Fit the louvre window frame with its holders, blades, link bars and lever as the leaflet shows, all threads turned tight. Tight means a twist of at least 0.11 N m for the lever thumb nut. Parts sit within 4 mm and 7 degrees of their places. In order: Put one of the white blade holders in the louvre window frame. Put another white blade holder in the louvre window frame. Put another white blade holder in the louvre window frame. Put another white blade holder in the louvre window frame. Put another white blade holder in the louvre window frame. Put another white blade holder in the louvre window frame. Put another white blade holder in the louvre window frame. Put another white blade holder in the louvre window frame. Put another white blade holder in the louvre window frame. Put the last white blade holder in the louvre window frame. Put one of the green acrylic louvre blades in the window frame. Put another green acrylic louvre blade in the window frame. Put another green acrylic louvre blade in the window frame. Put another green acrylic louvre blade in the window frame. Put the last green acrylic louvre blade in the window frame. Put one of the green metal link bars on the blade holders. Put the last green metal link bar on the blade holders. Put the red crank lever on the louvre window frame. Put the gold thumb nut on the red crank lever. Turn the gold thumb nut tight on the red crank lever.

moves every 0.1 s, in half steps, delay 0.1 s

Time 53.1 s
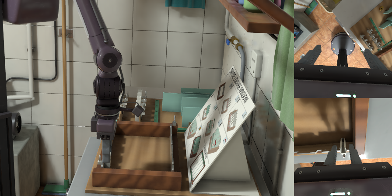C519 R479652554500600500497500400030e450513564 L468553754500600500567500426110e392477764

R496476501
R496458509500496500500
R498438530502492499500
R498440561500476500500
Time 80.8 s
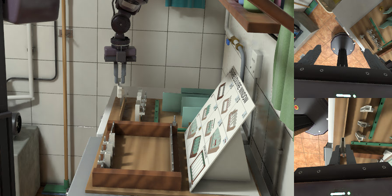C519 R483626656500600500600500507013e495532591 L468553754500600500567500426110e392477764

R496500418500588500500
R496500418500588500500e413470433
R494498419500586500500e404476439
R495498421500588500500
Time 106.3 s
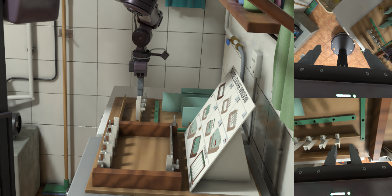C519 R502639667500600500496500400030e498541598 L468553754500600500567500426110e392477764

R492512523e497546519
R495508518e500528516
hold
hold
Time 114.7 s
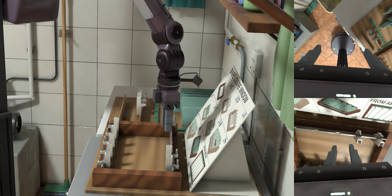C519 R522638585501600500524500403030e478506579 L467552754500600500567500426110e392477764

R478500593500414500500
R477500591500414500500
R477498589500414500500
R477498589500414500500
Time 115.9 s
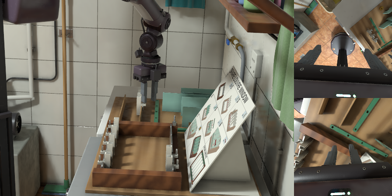C519 R509637646500600500578500562030e489529584 L468553754500600500567500426110e392477764

R478498593500414500500
R476500600500414500500e528586573
R474502603500428500500e537560587
R476502602500448500500e538540593
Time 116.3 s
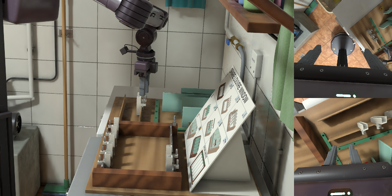C519 R505638668499600500525500597030e494551595 L468552754500600500567500426110e392477764

R481508580500470500500e532520578
R487512549499486498500e520506550
R491510521e510502528
R495504505e505500509
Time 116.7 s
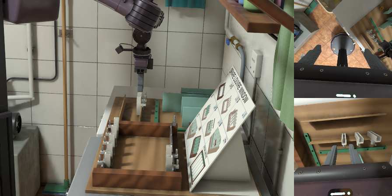C519 R502640683500600500504500600030e500556611 L468553755500600500567500426110e392477764

hold
hold
R496498501
R496504501
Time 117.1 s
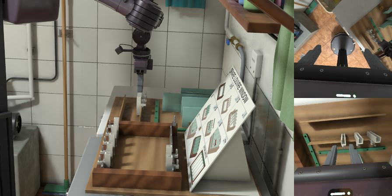C519 R502640683500600500504500600030e501556612 L468552754500600500567500426110e392477764

R498516501
R498530499e502500506
R496542499e503502510
R498540499e500508508
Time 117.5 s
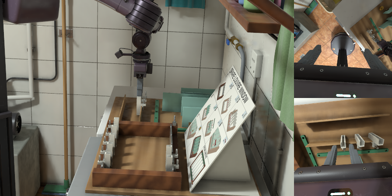C519 R502645683500600500504500600030e501556613 L468552754500600500567500426110e392476764

R496530499
R498514501
R498504501
hold
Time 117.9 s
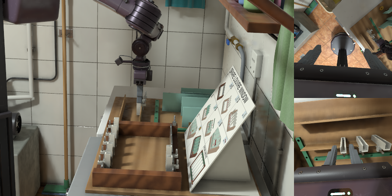C519 R502651683500600500505500600030e501557614 L468553754500600500567500426110e392477764

hold
R496498501502500499470
hold
R498498499
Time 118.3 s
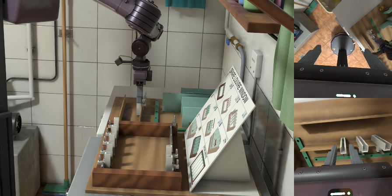C519 R501652683500600500504500600030e501557614 L468553754500600500567500426110e392477764

hold
hold
hold
hold
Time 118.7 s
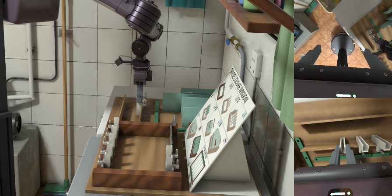C519 R502651683500600500504500600013e500557613 L468553754500600500567500426110e392477764

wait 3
R498486501
R498468501
R498442501e511474501
R498420494e518448499
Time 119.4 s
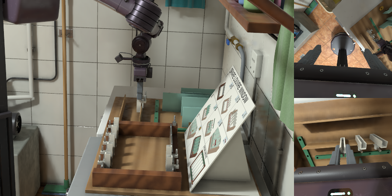C519 R502647683500600501505499600013e501556613 L468553754500600500567500426110e392477764

R505408472e514430475
R511408443498500501500e498432449
R517436410
R523468388
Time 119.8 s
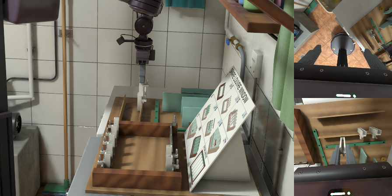C519 R504628675500600501504499600013e502543606 L468553755500600500567500426110e392477764

R527488379
R527496379
R527500380
R527498380
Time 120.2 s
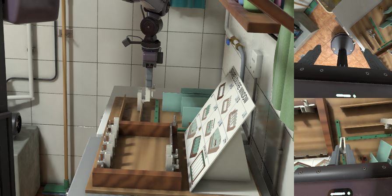C519 R510626648500600500505500600013e490530585 L468552754500600500567500426110e392477764

R527498380
R527498379
R527498379
R527500379e459472480
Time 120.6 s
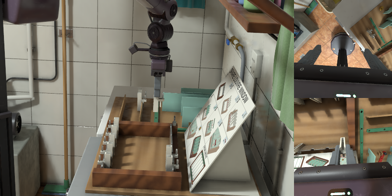C519 R517626621500600500504500600013e476518574 L467553754500600500567500426110e392477764

R527502380e469482486
R526508385e481488493
R523528402
R517546425
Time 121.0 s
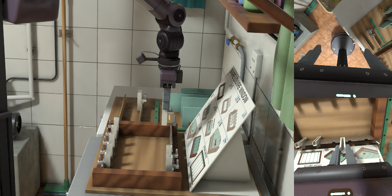C519 R523628595500600500505500600013e469513571 L467553754500600500567500426110e392477764

R507544459
R501532487499498498500
R498516501
hold
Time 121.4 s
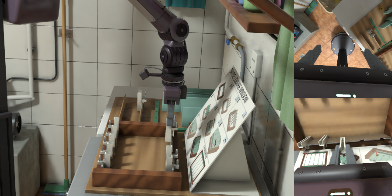C519 R525637587500600500504500600013e472515572 L468553754500600500567500426110e392477764

hold
hold
R498504499
R498510499
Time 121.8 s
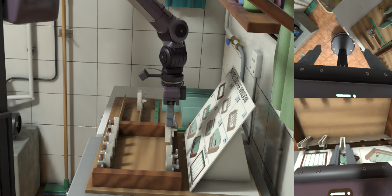C519 R525637587500600500504500600013e472515572 L467552754500600500567500426110e392477764

R498518501
R498524501
R500528500
R500528500
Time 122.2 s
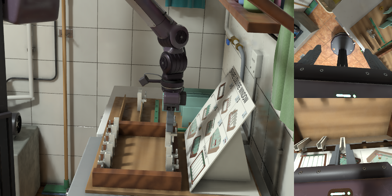C519 R525642587500600500504500600013e474517573 L468553754500600500567500426110e392477764

R500528500
R500528500
R498526501
R498520501
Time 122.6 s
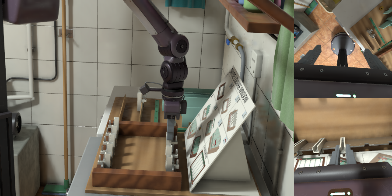C519 R526649587500600500504500600013e478521575 L468553754500600500567500426110e392477764

R498510501
R498502501
R496500501
hold
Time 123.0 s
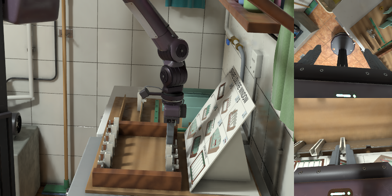C519 R526651587500600500504500600013e480522576 L467553754500600500567500426110e392477764

hold
hold
R498498501500500500517
hold
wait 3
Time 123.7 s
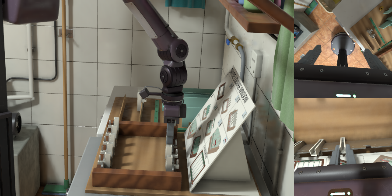C519 R526651587500600500504500600017e480522576 L468553754500600500567500426110e392477764

hold
R496492499
R496478499
R496458507
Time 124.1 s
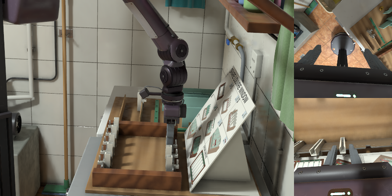C519 R526651587500600500504500600030e480522576 L468553754500600500567500426110e392477764

R492436525
R486438554e478486487
R476460587e492506494
R473482611e514516506
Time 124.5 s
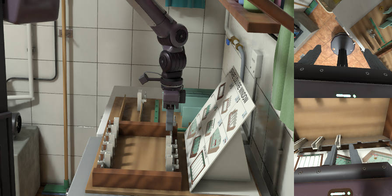C519 R525640593500600500504500600030e474517573 L467552754500600500567500426110e392477764

R473494620e532522518
R470498618e540532524
R470498618e543538528
R470498618500502500500
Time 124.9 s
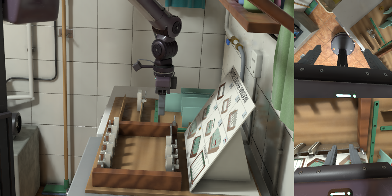C519 R519638619500600500504500600030e479522576 L468553754500600500567500426110e392477764

R470498618
R468498619
R470498618
R470498618
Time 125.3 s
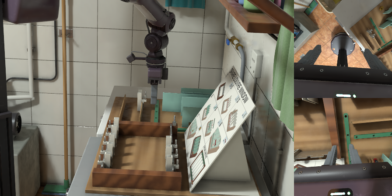C519 R513637645500600500505500600030e490531585 L467553754500600500567500426110e392476764

R470498618
R470500618
R472498618
R473500611e534530603
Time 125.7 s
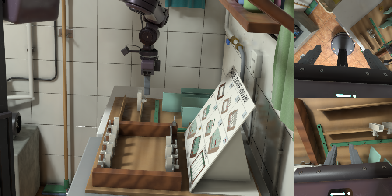C519 R508638672500600500505500600030e501542603 L468553754500600500567500426110e392476764

R473504599e528514600
R480508576e516512581
R486512545e506512552
R491510521e503506526
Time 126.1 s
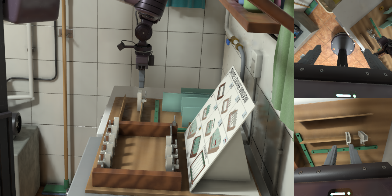C519 R503639693500600500505500600030e507547624 L468553755500600500567500426110e392476764

hold
hold
hold
hold
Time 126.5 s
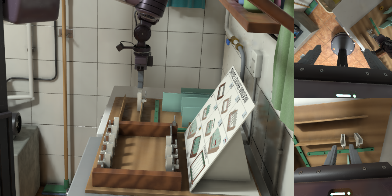C519 R502640696500600500505500600030e507548627 L468552754500600500567500426110e392477764

R498510501
R498524499
R498538499
R498544499
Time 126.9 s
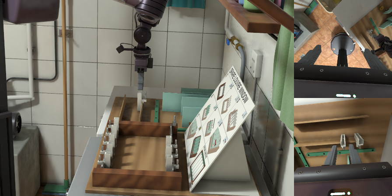C519 R502643696500600500504500600030e507549627 L467553754500600500567500426110e392477764

R496536499
R498522501
hold
R496500499
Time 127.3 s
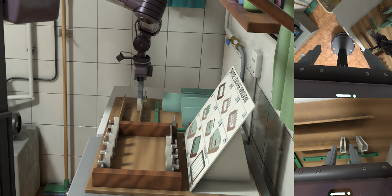C519 R502651696500600500504500600030e506552628 L468553754500600500567500426110e392477764

hold
R498498501500500500470
hold
hold
